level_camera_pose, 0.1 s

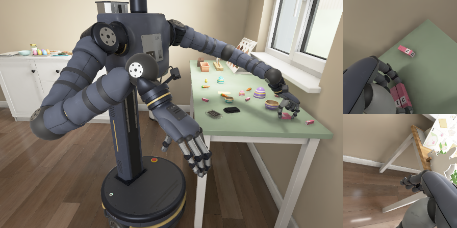R 30 305 393, 0 100 0, 81 0 -59, 96, tips 15 -12 123, 21 106 124, 4 106 125, -13 107 122, -28 104 102. L 573 455 906, -1 100 0, -100 -1 5, 29, tips 14 -17 125, 14 -76 125, 6 -45 63, -10 -43 56, -22 -42 51. Base. Camera 472, 0 44 90, 100 0 0
R507576348500600500581500441096t500500500i500500500m500500500r500500500l500500500 L643614477499600500400499505029t500500500i500500500m500500500r500500500l500500500 B500500500

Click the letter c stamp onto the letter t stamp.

L643614477499600500400499505033t500504500i500496500r500501500l501500500
